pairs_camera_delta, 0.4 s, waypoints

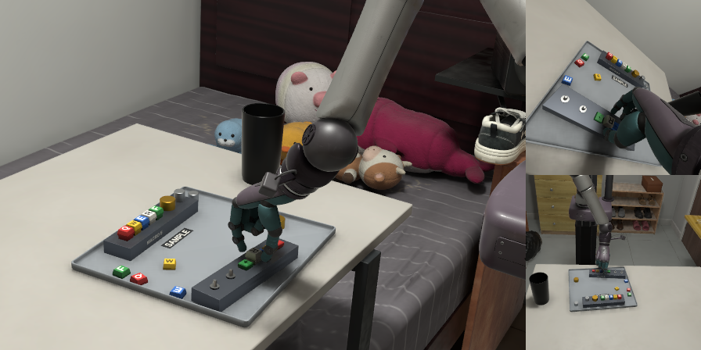R -14 117 1265, -5 91 41, -79 -29 55, 18, tips 15 24 124, 16 70 125, 6 43 74, -10 40 66, -21 39 59. Base. Camera 675, 5 -91 -41

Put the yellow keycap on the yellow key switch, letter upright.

position x=-6 y=-21 z=-9 rotation rx=+0.0 ry=-6.3 rz=-2.7 grip=+1 thumb thumb_x=+0 thumb_y=-1 thumb_z=+0 index index_x=+0 index_y=+0 index_z=+0 middle middle_x=+0 middle_y=+0 middle_z=+0 ring ring_x=+0 ring_y=+0 ring_z=-1 little little_x=+0 little_y=+0 little_z=+0
